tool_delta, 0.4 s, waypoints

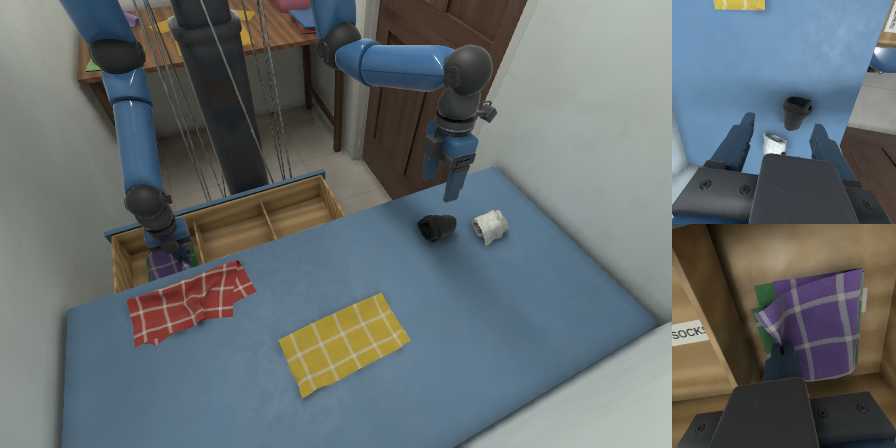R -402 775 476, 0 100 0, -91 0 -41, 3. L 227 486 478, 5 99 -16, -33 16 93, 70. Base. Camera 1444, 2 79 61, 100 -2 0

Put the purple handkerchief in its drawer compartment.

R501503515499501500499 L500499500 B500500500
